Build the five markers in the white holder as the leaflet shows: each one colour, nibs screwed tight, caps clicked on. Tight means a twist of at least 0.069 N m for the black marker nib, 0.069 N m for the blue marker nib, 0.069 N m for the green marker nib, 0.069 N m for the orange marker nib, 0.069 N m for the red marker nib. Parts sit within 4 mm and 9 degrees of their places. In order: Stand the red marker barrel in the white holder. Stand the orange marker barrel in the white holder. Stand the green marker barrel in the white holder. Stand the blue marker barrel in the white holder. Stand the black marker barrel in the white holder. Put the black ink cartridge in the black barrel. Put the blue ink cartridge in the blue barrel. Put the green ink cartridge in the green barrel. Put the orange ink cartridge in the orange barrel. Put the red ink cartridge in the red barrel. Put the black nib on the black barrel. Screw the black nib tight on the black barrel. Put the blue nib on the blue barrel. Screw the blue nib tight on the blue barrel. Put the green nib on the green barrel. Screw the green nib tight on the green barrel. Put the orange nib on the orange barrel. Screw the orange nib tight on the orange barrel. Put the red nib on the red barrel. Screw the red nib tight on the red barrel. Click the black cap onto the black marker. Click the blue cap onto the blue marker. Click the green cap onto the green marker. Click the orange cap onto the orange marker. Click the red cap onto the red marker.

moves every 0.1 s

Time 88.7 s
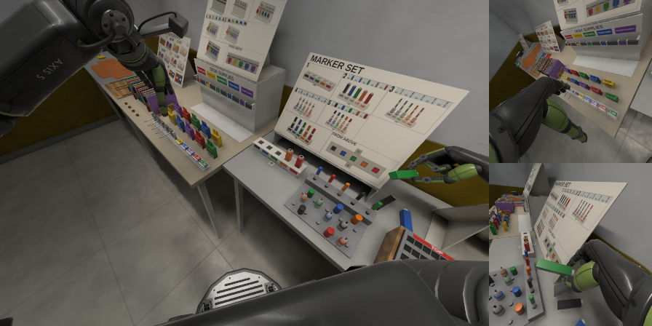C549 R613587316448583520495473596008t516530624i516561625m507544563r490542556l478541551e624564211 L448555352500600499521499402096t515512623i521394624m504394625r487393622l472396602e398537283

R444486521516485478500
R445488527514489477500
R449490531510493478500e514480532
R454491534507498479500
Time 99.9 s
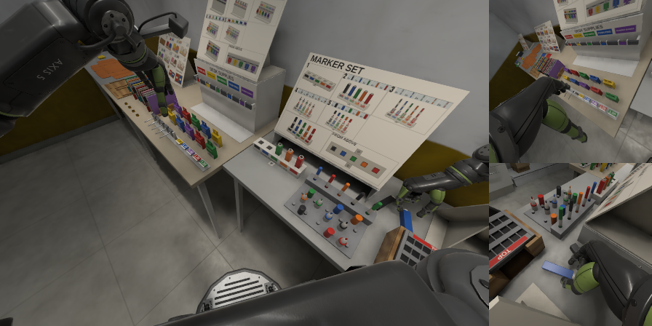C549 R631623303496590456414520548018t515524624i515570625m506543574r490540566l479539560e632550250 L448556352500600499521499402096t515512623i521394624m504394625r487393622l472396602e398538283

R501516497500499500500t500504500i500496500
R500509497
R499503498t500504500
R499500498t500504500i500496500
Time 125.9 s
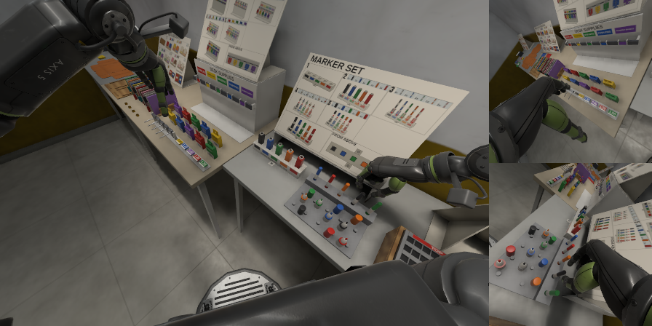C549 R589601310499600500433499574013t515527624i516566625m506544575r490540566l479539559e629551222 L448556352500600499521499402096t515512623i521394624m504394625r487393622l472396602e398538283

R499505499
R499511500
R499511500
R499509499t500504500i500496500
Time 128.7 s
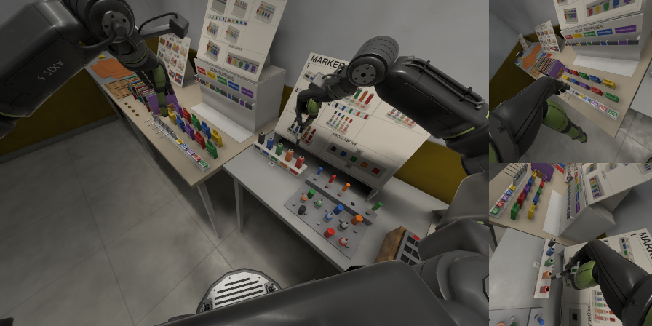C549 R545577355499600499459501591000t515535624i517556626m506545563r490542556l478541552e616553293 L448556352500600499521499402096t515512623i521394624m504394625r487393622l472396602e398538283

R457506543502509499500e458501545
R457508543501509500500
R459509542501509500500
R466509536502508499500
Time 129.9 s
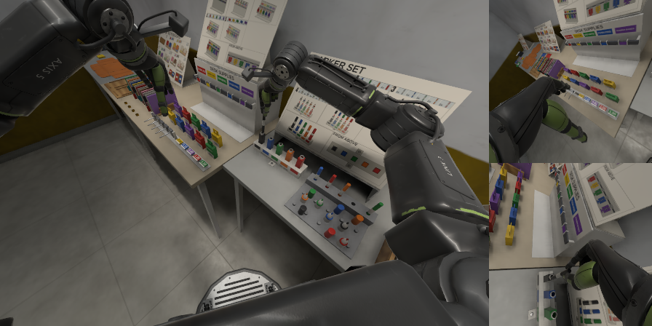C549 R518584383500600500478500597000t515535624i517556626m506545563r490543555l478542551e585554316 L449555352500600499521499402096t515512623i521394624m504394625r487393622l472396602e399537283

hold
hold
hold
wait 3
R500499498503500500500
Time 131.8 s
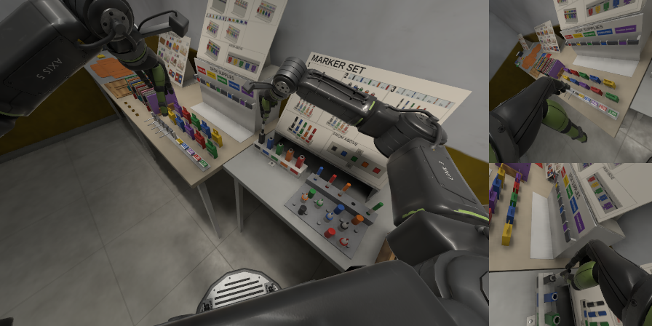C549 R519589383499600507478493597000t516535624i517556626m506545563r490543555l478542551e588558315 L449555352500600499521499402096t515512623i521394624m504394625r487393622l472396602e399537283

R500505498
R499512499
R499518499e501505499
R500521499
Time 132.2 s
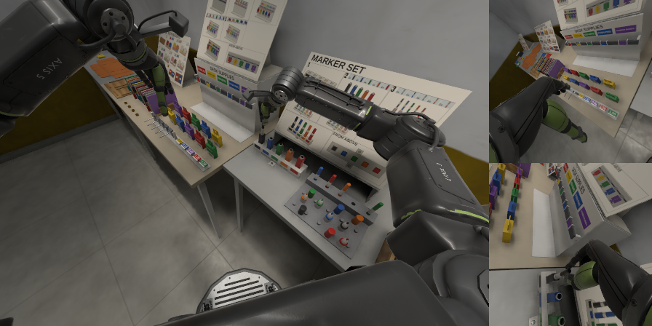C549 R518595383499600507478493597000t516535624i517556626m506545563r490543555l478542551e589559314 L449555352500600499521499402096t515512623i521394624m504394625r487393622l472396602e399537283

R500522499
R499522498
R500517498
R500512499
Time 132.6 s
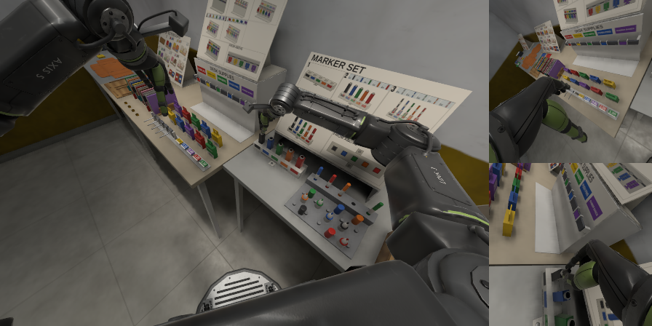C549 R519604383499600507478493597000t516535624i517556626m506545563r490543555l478542551e589564313 L449555352500600499521499402096t515512623i521394624m504394625r487393622l472396602e399537283

R500506499
R499503499
hold
hold
hold
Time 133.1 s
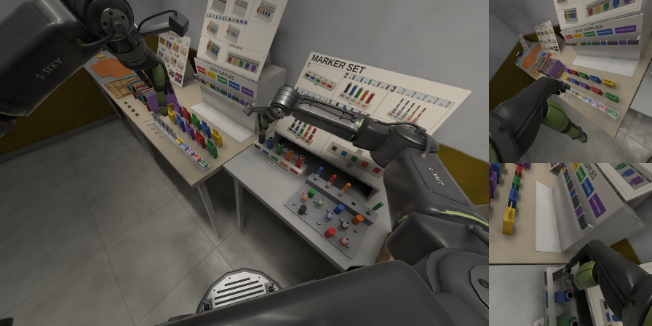C549 R518606383499600507478493597000t516535624i517556626m506545563r490543555l478542551e589565313 L449555352500600499521499402096t515512623i521394624m504394625r487393622l472396602e399537283

Rt501506499i500493498
Rt500501500i500499500
Rt500498500i500502500
Rt500496500i500504500
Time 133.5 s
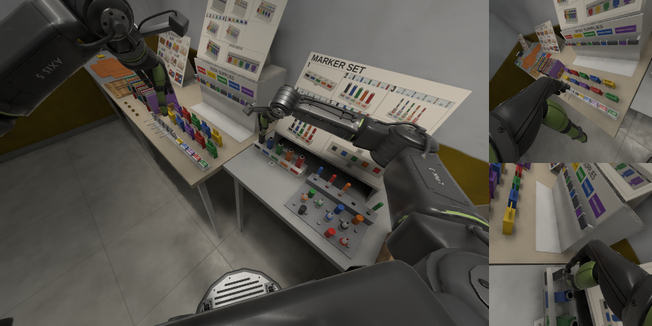C549 R518606383499600507478493597003t516533624i517557626m506545563r490543555l478542551e589565313 L449555352500600499521499402096t515512623i521394624m504394625r487393622l472396602e399537283

Rt500491500i499511499m500500502r500499502l500499501
Rm500497504r501496504l501498505
Rt500497500i499506499m500499507r500499505l500499503
Ri499501500m500500504r500499503l501498505
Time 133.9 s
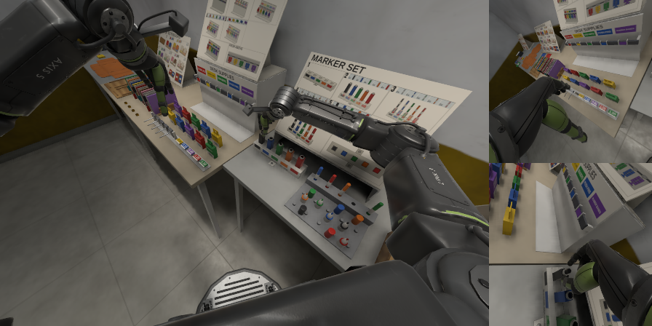C549 R518606383499600507478493597014t516526624i516567625m506543567r490540559l478541554e589565313 L449555352500600499521499402096t515512623i521394624m504394625r487393622l472396602e399537283

R503492496500502500500m500500505r500501505l500500503
R507482491500504500500l500500502
R517477480499509500500t499500500m500499504l500500502
R530481467499517500500m500500502r500500502
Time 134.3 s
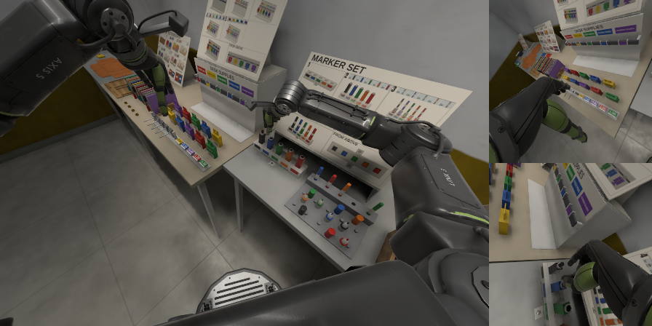C549 R522600379499600507485493599013t516527624i515567625m507542572r490541564l478540557e593562312 L449555352500600499521499402096t515512623i521394624m504394625r487393622l472396602e399537282

R539489458498521501500m500501502e528493482
R543495454497523501500l501500501e529495479
R543498454497523500500r500499501e528495478
R542500455497523500500e526496477
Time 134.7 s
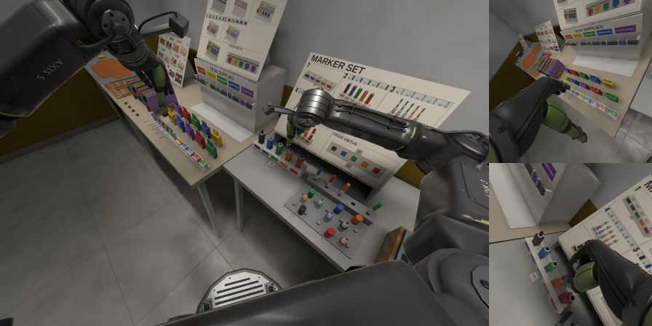C549 R542598358500600504522496597013t515527624i515567625m507543574r490541566l479540559e606560303 L448555352500600499521499402096t515512623i521394624m504394625r487393622l472396602e399538283

R542501454497524500500l500499501e526496475
R542502454497523500500
R538503458497521500500m500500501
R531504466498517500500
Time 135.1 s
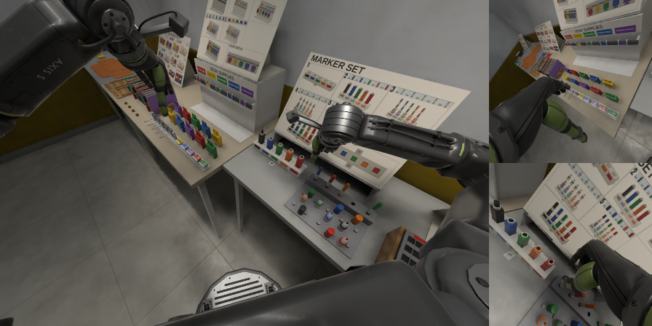C549 R560599339499600501553499585013t515527624i515567625m507543574r490540566l478539560e617558290 L448555352500600499521499402096t515512623i521394624m504394625r487393622l472396602e399538283

R521505476498512499500
R512505485498508499500
R506504493
hold
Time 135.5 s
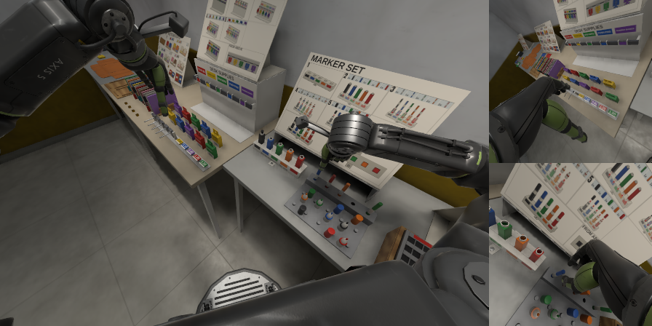C549 R565601334500600499561500580013t515527624i515567625m507543574r490540566l478539560e620558285 L448555352500600499521499402096t515512623i521394624m504394625r487393622l472396602e399538283

hold
hold
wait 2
R499505499
R499511499
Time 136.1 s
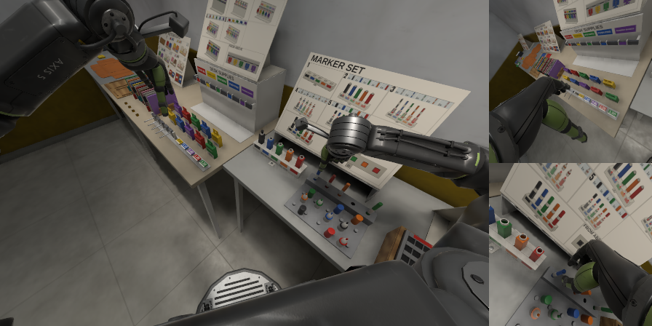C549 R565603334500600499560501580013t515527624i515567625m507543574r490540566l478539560e621558285 L448555352500600499521499402096t515512623i521394624m504394625r487393622l472396602e399538283

R499512498
R500510498t500504500i500495500
R500505499
R499502499t500504500i501494500
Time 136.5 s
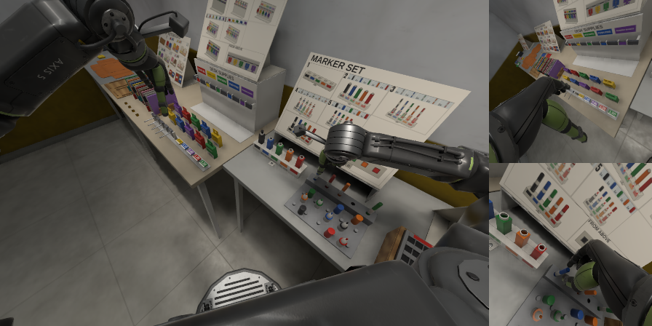C549 R565607334500600499560501580008t515530624i515562626m507543574r490540566l478539560e621560285 L448555352500600499521499402096t515512623i521394624m504394625r487393622l472396602e399538283

Rt500504500i501494500
Rt500504500i501494500
Rt500504500i500494500
Rt500504500i501494500
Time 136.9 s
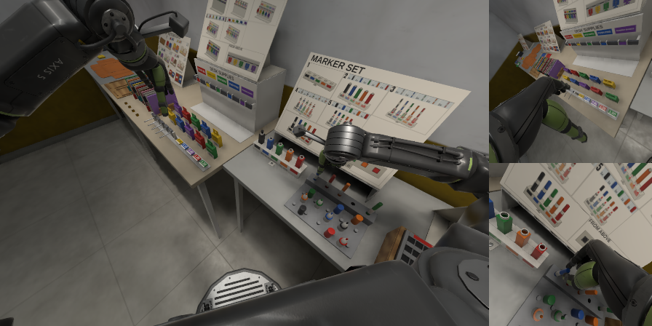C549 R565607334500600499560501580002t515534625i516557626m507543574r490540566l478539560e621560285 L448555352500600499521499402096t515512623i521394624m504394625r487393622l472396602e399538283

Rt500503499i500496498
Rt501507497i502492496m500500498r500500498l501501498
R500497499t501512496i502488495m500500497r500500497
R500486499i502489496m500500497r500500497l501500497
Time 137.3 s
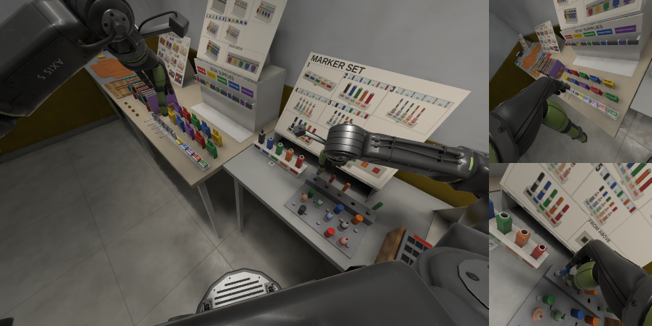C549 R565606334500600499560501580000t515534624i516555625m507543572r490540564l479540558e621560285 L448555352500600499521499402096t515512623i521394624m504394625r487393622l472396602e399538283

R499473499m500500497r500500497l501500497
R495461502500498500500m500500497r500500497
R491453508500495500500t501507498i501493497m500500497r500500497l500500498
R483456517500490500500t501504499i501496499m500500497r500500497l500500498e487488520
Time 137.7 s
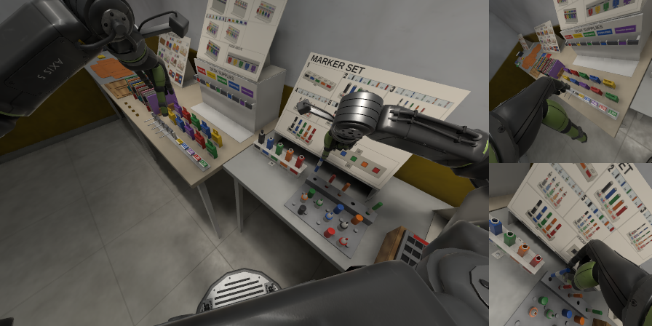C549 R562589337500600500556500583000t515535624i516556625m507543569r490540560l479540555e619556288 L448555352500600499521499402096t515512623i521394624m504394625r487393622l472396602e399538283

R475465525500486500500m500500497r500501498
R468476532500482500500l500501499
R464486535500479500500t501505499i501494498m500501498r499502499
R464494537501478500500t501506498i501493497l500501499
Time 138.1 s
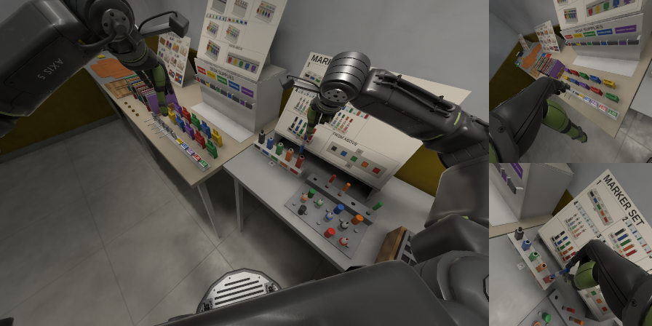C549 R548580352500600499530501595001t515534624i517556626m507544566r490541559l479541553e610554299 L448555352500600499521499402096t515512623i521394624m504394625r487393622l472396602e399538283

R464500538501478500500t501508498i501491497m500501498r500501499
R463503537501479500500t501509497i501491497r500501498l500501498e477502520
R464504536501479500500t501510497i501490497m500500498e476502519
R470505530501482500500t501511497i501489496e479503515
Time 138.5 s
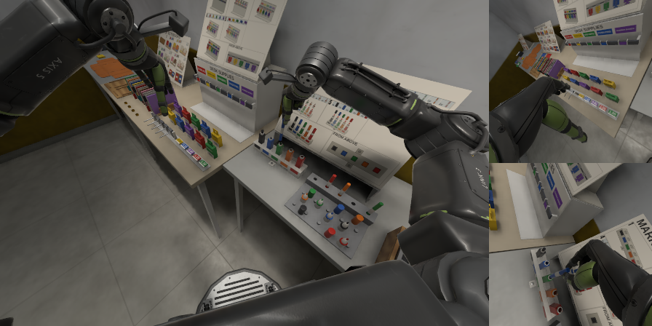C549 R534581367501600499502501600000t515535624i516556626m507545564r490542557l478542552e599554308 L449555352500600499521499402096t515512623i521394624m504394625r487393622l472396602e399537283

R477506524501486501500r500501499
R485506515501491501500t501512497i502488496
R493506506501496501500
R498503501501498500500t501510497i502490496
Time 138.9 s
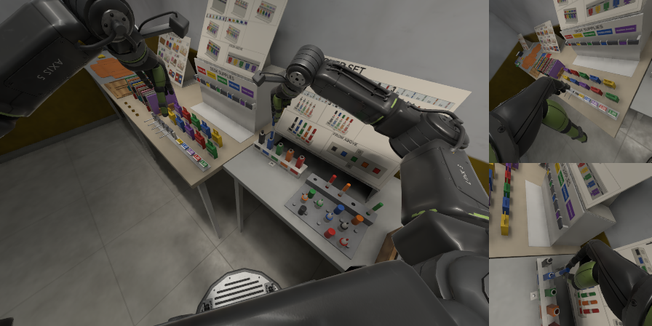C549 R527584374500600499487501599000t515535624i516556626m507545563r490543556l478542551e594556311 L449556352500600499521499402096t515512623i521394624m504394625r487393622l472396602e399538283

Rt501506498i501493498
Rt501505498i501495498m500500501r500500501l501500501
Rm500500502r500499502l501499501
Rl500499502
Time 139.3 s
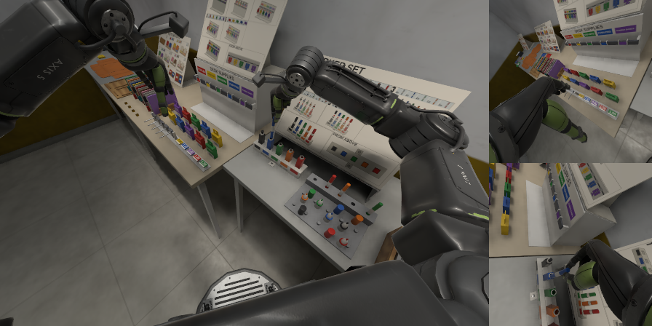C549 R527584374501600500486500599001t515535624i516556626m507544565r490542558l479541552e594556312 L449555352500600499521499402096t515512623i521394624m504394625r487393622l472396602e399538283

Rt501505499m500500502
hold
hold
R500500500501500500500
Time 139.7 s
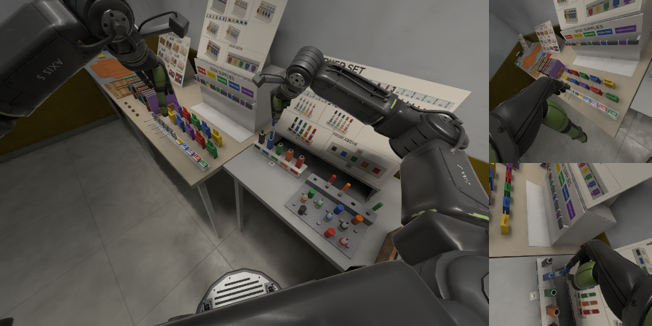C549 R527584374501600500486500599001t515534624i516556625m507544566r490542558l478541553e594556311 L449555352500600499521499402096t515512623i521394624m504394625r487393622l472396602e399538283

R500502501
R501503501501500500500
R501502500
R500502499
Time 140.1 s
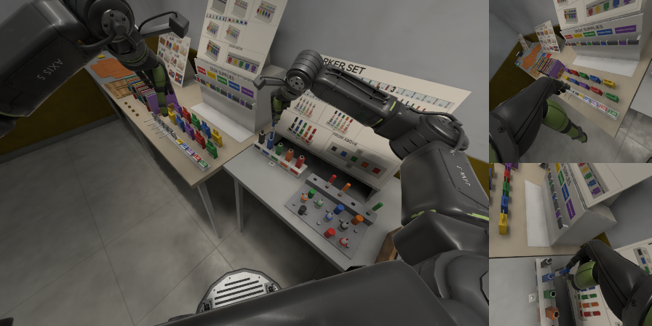C549 R528586375500600501486499599001t515534624i516556625m507544566r490542558l478541553e595557311 L449555352500600499521499402096t515512623i521394624m504394625r487393622l472396602e399538283

R500503498
R500504498
R499504499
R499504499
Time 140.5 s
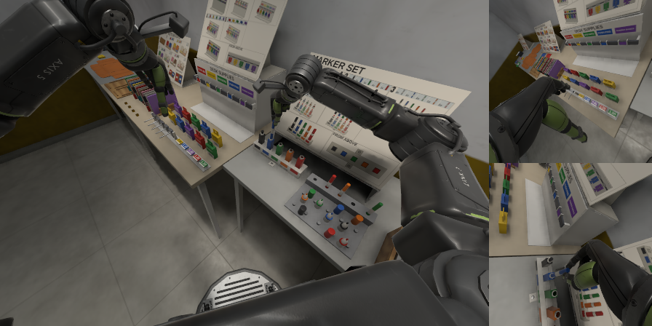C549 R528588375500600501486499599001t515534624i516556625m507544566r490542558l478541553e595558311 L449555352500600499521499402096t515512623i521394624m504394625r487393622l472396602e399538283

R499504499
R500502499
hold
hold
hold
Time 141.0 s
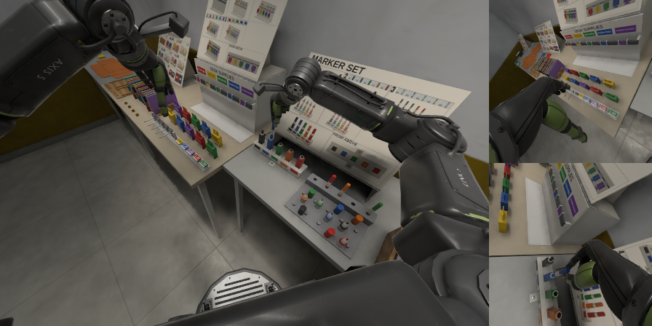C549 R528590375500600501486499599001t515534624i516556625m507544566r490542558l478541553e595559311 L449555352500600499521499402096t515512623i521394624m504394625r487393622l472396602e399538283

R499505499
R499512499
R500518499
R500520499
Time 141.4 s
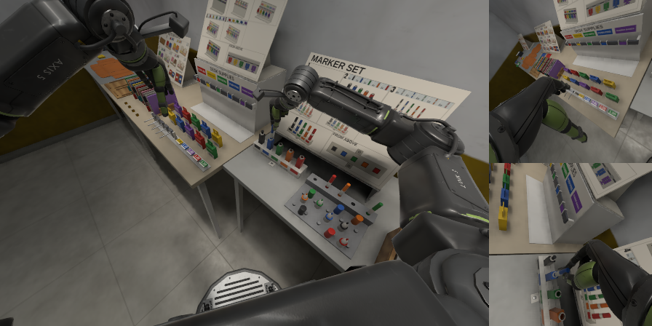C549 R528595375500600501486499599001t515534624i516556625m507544566r490542558l478541553e596561310 L449555352500600499521499402096t515512623i521394624m504394625r487393622l472396602e399538283

R500522498
R500522498
R500518499
R499512499
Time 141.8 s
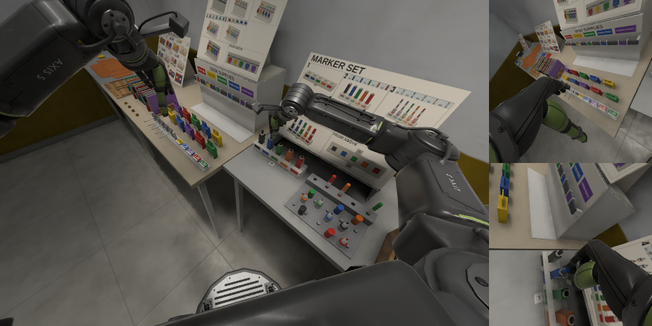C549 R528604375500600501486499599001t515534624i516556625m507544566r490542558l478541553e596565309 L449555352500600499521499402096t515512623i521394624m504394625r487393622l472396602e399538283

R499506499
R499502499e501497500
Re501498500
R500499499
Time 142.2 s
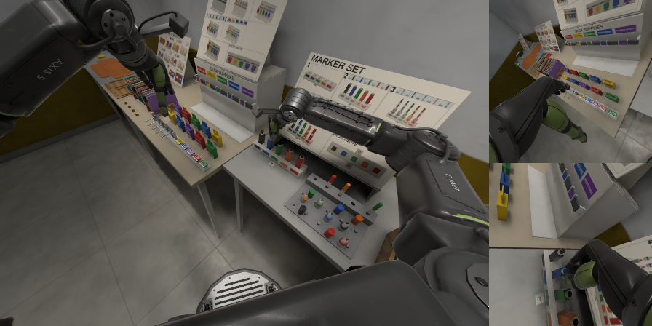C549 R528606375500600501486499599001t515534624i516556625m507544566r490542558l478541553e597565309 L449555352500600499521499402096t515512623i521394624m504394625r487393622l472396602e399538283

hold
hold
Rt500504499i500496499r500500501
Rt500501500i500499500r500500501
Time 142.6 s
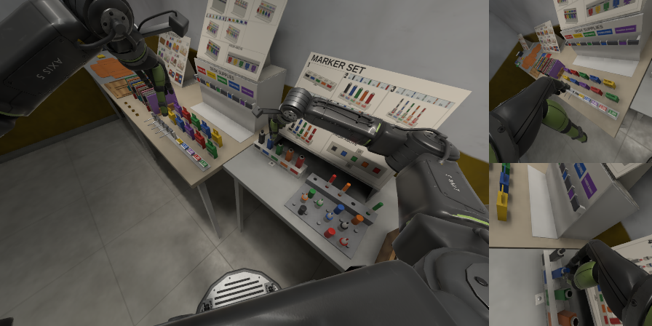C549 R528606375500600501486499599001t515534624i516556626m507544566r490542559l478541553e596565309 L449555352500600499521499402096t515512623i521394624m504394625r487393622l472396602e399537283

Rt500499500i500501500r500500499
Rt500497500i500503500r500500499
Rt500495500i499505500
Rt500492500i499510500m500500502r500500502l500500502
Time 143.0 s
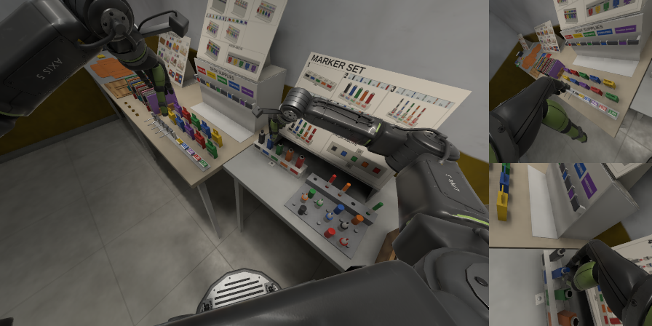C549 R528606375500600501486499599007t515530624i516560626m507545566r490542558l478541553e596565309 L449555352500600499521499402096t515512623i521394624m504394625r487393622l472396602e399537283

Rt500496500i499507500m499501503r500500504
Rm499499506
Rm500498504r500500503l500500502
Rm500499504
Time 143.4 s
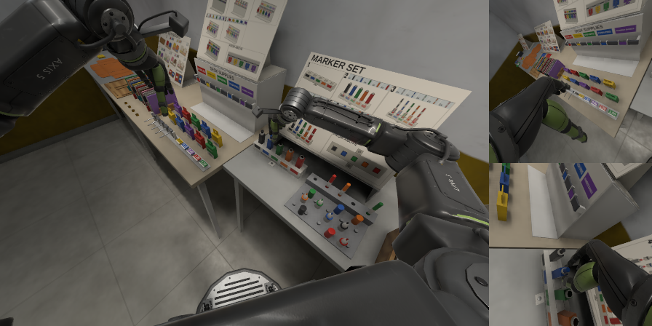C549 R528606375500600501486499599013t515527624i515566626m506543572r490542563l478541556e596565309 L449555352500600499521499402096t515512623i521394624m504394625r487393622l472396602e399538283

R500497498r500500502
R506492492501499500500m500500502l500500502
R513486484501497500500m500500501r500500502
R525487473500495500500r500498502l501498502
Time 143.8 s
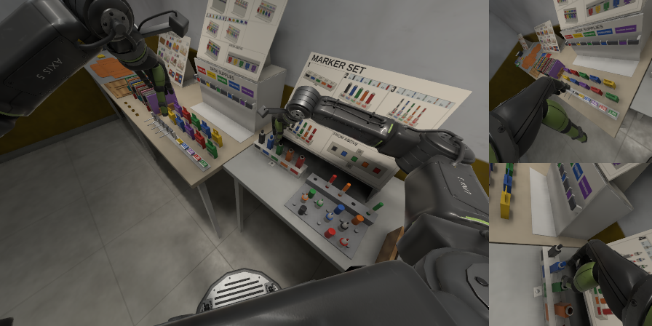C549 R532603370500600502483498599013t515527624i515566626m506543574r490542565l478540558e601564306 L449555352500600499521499402096t515512623i521394624m504394625r487393622l472396602e399538283

R534491463499493500500
R539494458499492500500r500499501l501499501
R539496458499491500500
R538497458499491500500
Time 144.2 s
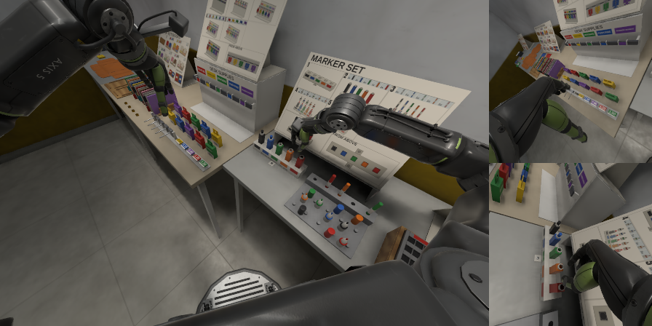C549 R549600353500600501471499596013t515527624i515566626m506543574r490540566l479539559e618560289 L448555352500600499521499402096t515512623i521394624m504394625r487393622l472396602e399538283

R537497458499492500500
R538497458499492500500
R538497458499491500500
R538497458499491501500
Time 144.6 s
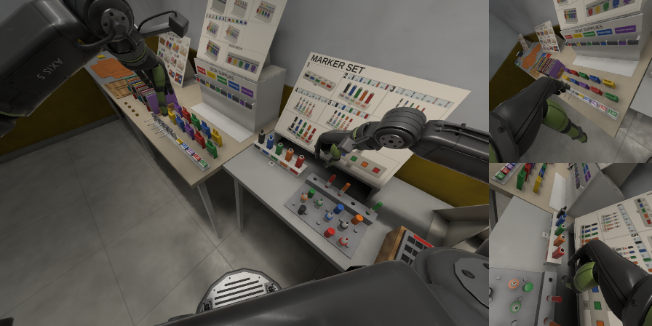C549 R566599335500600501459499591013t515527624i515566626m506543574r490540566l479539559e630551263 L448555352500600499521499402096t515512623i521394624m504394625r487393622l472396602e398538283

R538497458499492501500e507477433
R538497458499492500500e501482433
R537497459500491500500
R538499459499491500500
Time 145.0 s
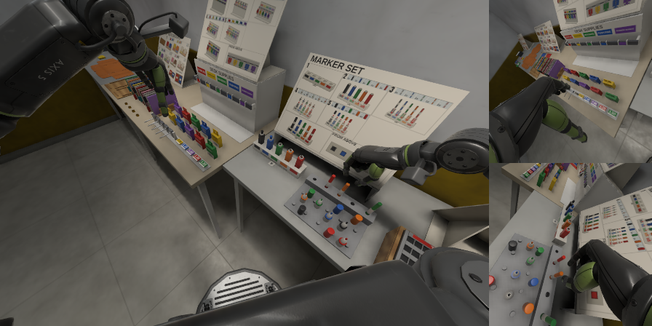C549 R583599317500600501448499585013t515527624i515566626m506543574r490540566l479539559e630542233 L448556352500600499521499402096t515512623i521394624m504394625r487393622l472396602e398538283

R537500460499492500500
R531501466500493500500
R524502473500494500500
R515504483
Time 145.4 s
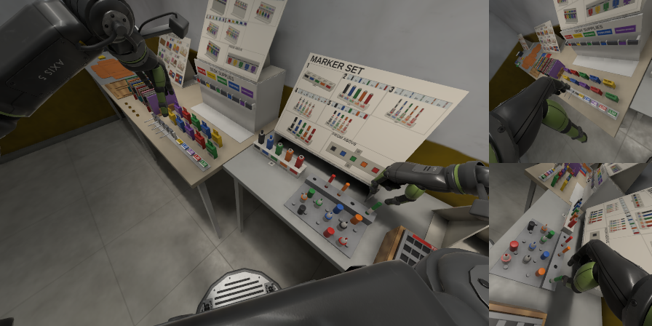C549 R595600304499600501441499581013t515527624i515566626m506543574r490540566l479539559e625541213 L448556352500600499521499402096t515512623i521394624m504394625r487393622l472396602e398538284

R508504491499498500500
R503502497
hold
hold
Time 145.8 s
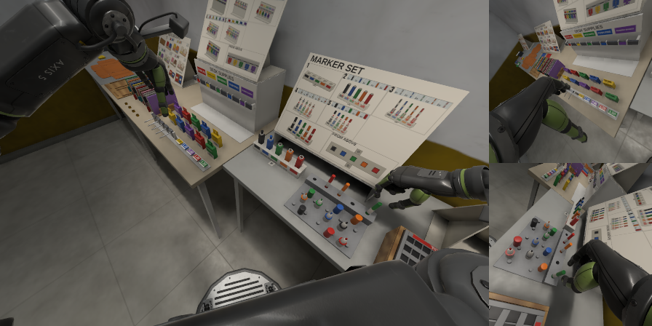C549 R597601302499600500440499580013t515527624i515566626m506543574r490540566l479539559e624542211 L448556352500600499521499402096t515512623i521394624m504394625r487393622l472396602e398538283

R499499499
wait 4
R499499500
hold
R499499500
hold
hold
R499505500
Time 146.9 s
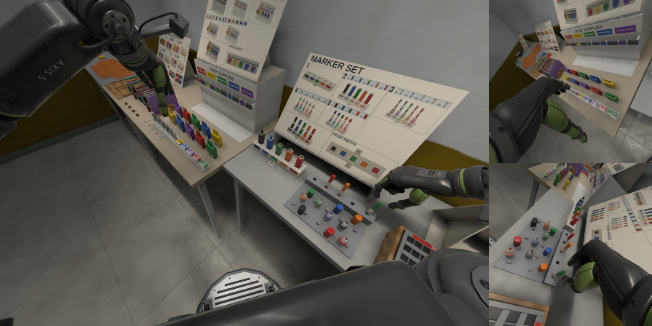C549 R597601302499600500440499580013t515527624i515566626m506543574r490540566l479539559e624542211 L448556352500600499521499402096t515512623i521394624m504394625r487393622l472396602e398538283

R499511500e501503502
R500512500e501504503
R500510499t500505500i501494500e501502502
R499505499e501502501
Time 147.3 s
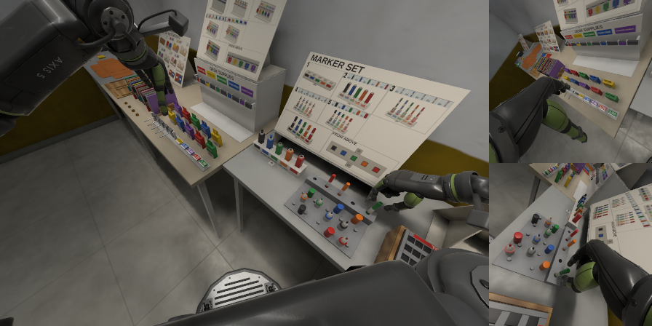C549 R597606302499600500440499580009t515530624i516564626m506543574r490540566l479539559e624542212 L448555352500600499521499402096t515512623i521394624m504394625r487393622l472396602e399538283

R499502499t500505500i501493500
Rt500504500i500493500
Rt500504500i500494500
Rt500504500i501493500
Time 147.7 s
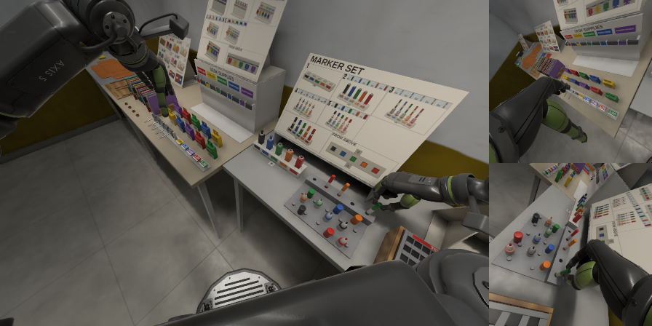C549 R597607302499600500439499580002t515534625i516557626m506543574r490540566l479539559e625543212 L448556352500600499521499402096t515512623i521394624m504394625r487393622l472396602e398538283

Rt500503499i501495498
Rt500507498i501491497m500500499r500500498l500500499
Rt501512496i502488495m500500497r500500497l501500497
R499497500t501513495
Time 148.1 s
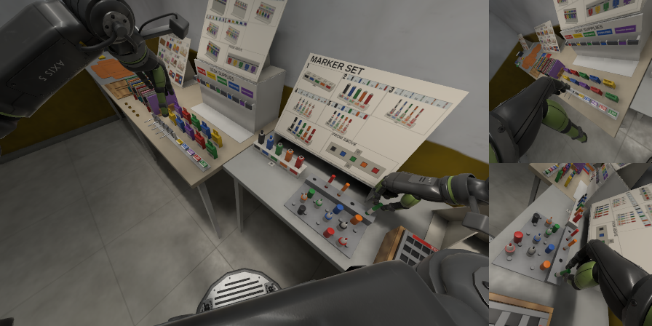C549 R597607302499600500440499580000t515534624i516555626m506543572r490540564l479539558e624543212 L448556352500600499521499402096t515512623i521394624m504394625r487393622l472396602e398538283

R499485500t502514495i502487495m500500497r500500497l501500497
R498471500m500500497r500500497
R494457504500501500500t502513496m500500497l500500498
R488449510499503500500m500500497r500500497l500500498
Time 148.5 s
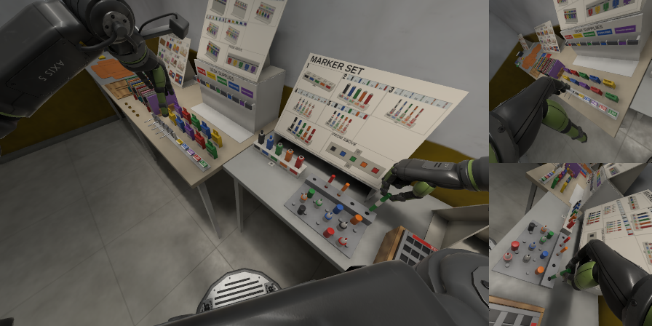C549 R596596303499600501440499580000t515535624i516555626m506543569r491540561l479539555e624542211 L448556352500600499521499402096t515512623i521394624m504394625r487393622l472396602e398538283

R478455521499505500500
R469467532500507500500m500500497r500500497l500501498
R463480539500509500500
R459490541500510500500m500500497r499501498l500501498e513503561
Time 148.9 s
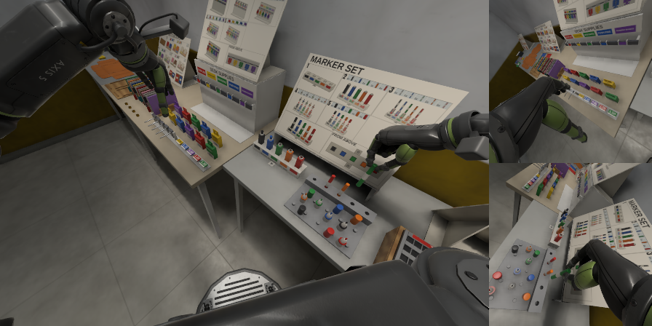C549 R584581316500600500449500586000t515535624i516555626m506544566r491540558l479540553e629537228 L448556352500600499521499402096t515512623i521394624m504394625r487393622l472396602e398538283

R458496542501510500500e509516571
R459499542501510500500
R458500542501510500500m500501499r500501499l500501499
R457501541501510500500
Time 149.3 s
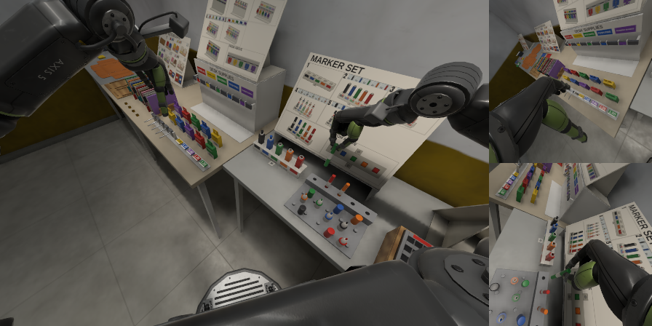C549 R564580337499600499463500593000t515535624i516555626m507544564r490541557l478541551e630548262 L448555352500600499521499402096t515512623i521394624m504394625r487393622l472396602e398538283

R458500541501511500500
R458500542501511500500m500501499r500502499l500501500
R458501541501510499500e457522562
R459502540501509499500
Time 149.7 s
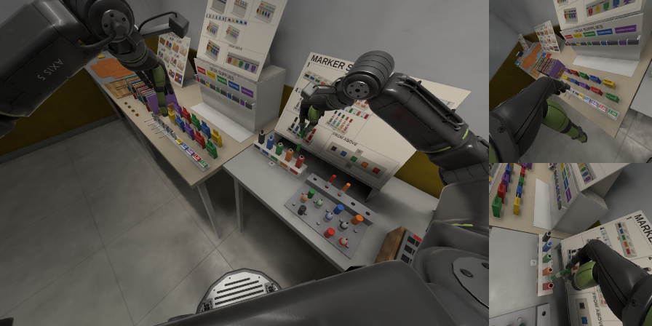C549 R545581356499600500478500598001t515535624i516555626m507545563r490543556l478542551e614563293 L448555352500600499521499402096t515512623i521394624m504394625r487393622l472396602e399538283

R466503533501508499500
R474505525500506499500
R484505516501504499500
R492505507501502499500
